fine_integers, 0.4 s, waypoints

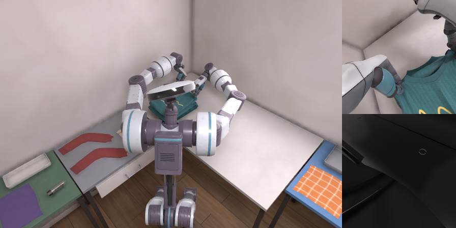R 758 -126 118, -34 30 -89, -66 60 45, 0, tips 19 45 153, 28 63 155, 6 63 155. L 909 25 115, -36 33 -88, -65 59 48, 0, tips 19 -43 154, 25 -64 155, 7 -63 155. Base. Camera -788 -133 1292, 74 10 -66, 9 -99 -5
75808,-12645,11829,11588,-26327,-6218,0,1857,4496,15321,2794,6258,15478,551,6321,15460,90921,2536,11505,11627,-26174,-6737,0,1936,-4347,15414,2533,-6361,15477,654,-6323,15510,0,0,0

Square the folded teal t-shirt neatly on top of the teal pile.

76159,-12969,11886,11452,-26056,-6698,4,2446,7205,14330,2868,4398,14690,631,5553,15039,91348,2150,11562,11529,-25875,-7335,0,2431,-7349,14270,2901,-4376,14678,666,-5367,14980,4,2,0
